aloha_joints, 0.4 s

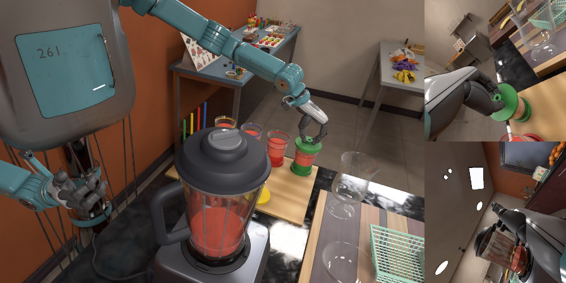R joints -15 13 -24 98 19 39 90, 380 -107 298, 46 73 51, 82 -57 8, 0, tips 65 95 80, 23 80 105, 5 84 111. L joints 40 48 -41 57 37 -48 39, 544 522 137, 0 0 -100, -87 -50 0, 14, tips 15 -32 124, 21 -61 125, 4 -60 124. Torso joints 570. Base. Camera 793 -310 651, -51 65 -56, 76 64 5
[0.695, 0.834, -0.707, 1.001, 0.652, -0.831, 0.675, 0.14, 0.015, -0.032, 0.124, 0.021, -0.061, 0.125, 0.004, -0.060, 0.124, -0.259, 0.220, -0.419, 1.716, 0.335, 0.685, 1.569, 0.00, 0.065, 0.095, 0.080, 0.023, 0.080, 0.105, 0.005, 0.084, 0.111, 0.570, 0.000, 0.000, 0.000]

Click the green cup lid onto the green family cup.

[0.687, 0.863, -0.699, 1.070, 0.646, -0.878, 0.698, 0.00, 0.017, -0.046, 0.119, 0.020, -0.051, 0.122, 0.004, -0.058, 0.123, -0.259, 0.220, -0.418, 1.718, 0.335, 0.683, 1.568, 0.00, 0.064, 0.096, 0.080, 0.023, 0.080, 0.105, 0.005, 0.085, 0.111, 0.570, 0.000, 0.000, 0.000]
